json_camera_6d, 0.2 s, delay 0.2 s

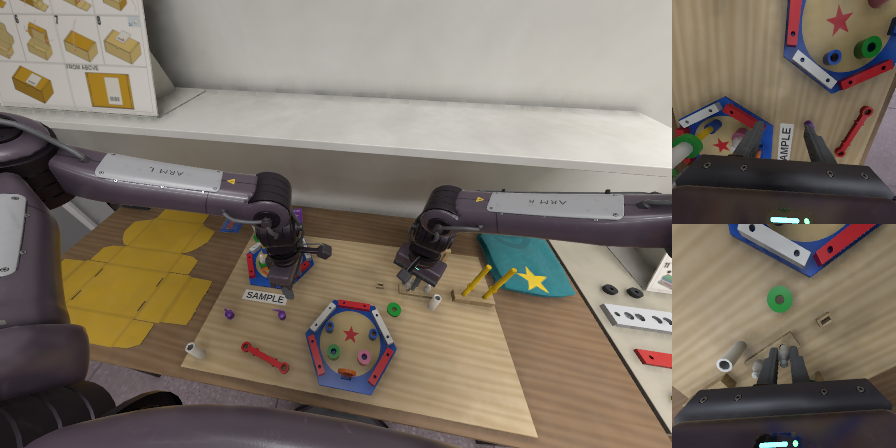R 205 164 623, 0 69 73, -78 -46 43, 16. L -109 152 576, 0 69 73, -16 72 -68, 58. Base. Camera 623, 0 -69 -73
{"right": {"position": [0.205, 0.164, 0.623], "rotation": [-0.630, 0.564, -0.534, -0.777, -0.457, 0.433], "gripper": 0.016}, "left": {"position": [-0.109, 0.152, 0.576], "rotation": [0.988, 0.113, -0.107, -0.156, 0.718, -0.678], "gripper": 0.058}, "base": [0.000, 0.000, 0.000]}

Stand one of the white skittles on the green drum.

{"right": {"position": [0.151, 0.182, 0.579], "rotation": [-0.630, 0.563, -0.534, -0.776, -0.457, 0.435], "gripper": 0.000}, "left": {"position": [-0.110, 0.152, 0.576], "rotation": [0.988, 0.113, -0.108, -0.156, 0.718, -0.678], "gripper": 0.058}, "base": [0.000, 0.000, 0.000]}
